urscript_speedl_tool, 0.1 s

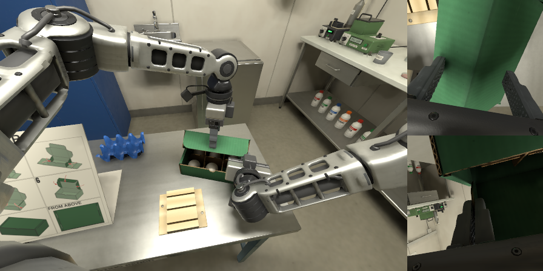R 137 423 330, 20 40 89, -97 -2 22, 3. L 35 359 362, -3 99 -12, 19 12 97, 76. Base. Head 16 45. Camera 527, 0 71 71, 100 0 0

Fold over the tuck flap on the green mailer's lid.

speedl(in_tool([0.000, 0.000, 0.000, 0.00, 0.00, 0.00]), a=5) # right
rq_move(243) # right
speedl(in_tool([0.004, 0.022, 0.070, 0.06, 0.00, 0.01]), a=5) # left
rq_move(80) # left
set_base([0.000, 0.000, 0.00])
set_head([0.00, 0.00])
